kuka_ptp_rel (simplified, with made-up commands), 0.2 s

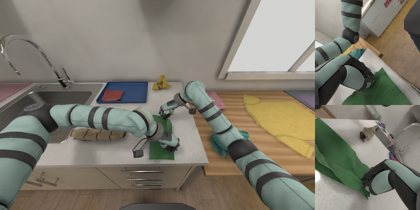R joints 55 24 -22 89 106 -109 -2, 516 -46 937, 1 4 -100, 7 100 4, 0, tips 10 39 102, 19 46 105, 3 49 105. L joints 82 42 -73 123 89 -58 22, 345 -50 941, 6 -5 -100, 4 100 -5, 0, tips 13 -35 103, 18 -46 104, 4 -47 104. Torso joints 234. Base. Head 0 35. Camera 153 -1 1365, 73 0 -68, 0 -100 0

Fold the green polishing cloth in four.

R: PTP_REL {A1 2.28, A2 -1.02, A3 -1.39, A4 -1.33, A5 -0.53, A6 -0.06, A7 1.51}
L: PTP_REL {A1 -0.38, A2 3.33, A3 1.16, A4 2.51, A5 1.42, A6 0.74, A7 -1.21}
